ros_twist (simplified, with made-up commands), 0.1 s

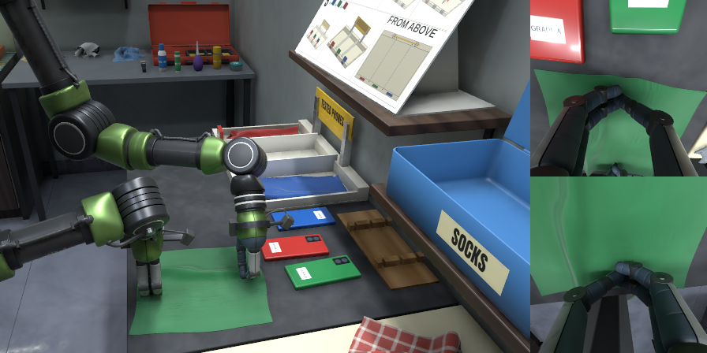R 362 -16 15, 0 -1 -100, 18 -98 1, 0, tips 0 -1 141, 12 3 144, -12 4 144. L 550 25 15, -1 1 -100, 19 -98 -1, 0, tips 0 2 142, 12 -4 144, -12 -4 145. Base. Camera 534 -699 625, 5 88 -47, 100 -4 3

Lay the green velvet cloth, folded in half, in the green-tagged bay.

right_twist: {linear: {x: 0.000, y: 0.000, z: 0.000}, angular: {x: 0.00, y: 0.00, z: 0.00}}
right_gripper: {position: 0.000}
right_thumb: {thumb_x: 0.000, thumb_y: 0.000, thumb_z: 0.000}
right_index: {index_x: 0.000, index_y: 0.000, index_z: 0.000}
right_middle: {middle_x: 0.000, middle_y: 0.000, middle_z: 0.000}
left_twist: {linear: {x: 0.000, y: 0.000, z: 0.000}, angular: {x: 0.00, y: 0.00, z: 0.00}}
left_gripper: {position: 0.000}
left_thumb: {thumb_x: 0.000, thumb_y: -0.019, thumb_z: -0.005}
left_index: {index_x: 0.000, index_y: 0.016, index_z: -0.002}
left_middle: {middle_x: 0.000, middle_y: 0.000, middle_z: 0.000}
cmd_vel: {linear: {x: 0.000, y: 0.000}, angular: {z: 0.00}}
